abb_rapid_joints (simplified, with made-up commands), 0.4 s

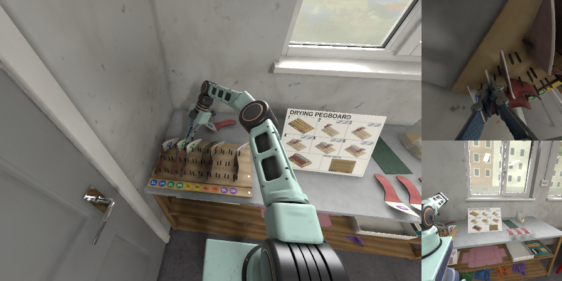R joints -2 85 54 40 -27 77 -112, 589 323 88, -33 39 -86, -67 -74 -8, 3. Torso joints 410. Base. Head 6 49. Camera -2 143 763, 66 7 -75, 10 -99 0
MoveAbsJ [-2.1,84.6,54.3,40.4,-26.8,77.1,-111.9], v10, fine, tool0;
g_MoveTo 2.8;
Set_torso [409.9];
Set_base [0.0,0.0,0.0];
Set_head [5.8,48.8];

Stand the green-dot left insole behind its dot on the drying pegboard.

MoveAbsJ [-2.4,85.8,53.9,39.6,-26.9,76.6,-112.6], v30, fine, tool0;
g_MoveTo 0.0;
Set_head [5.6,48.7];
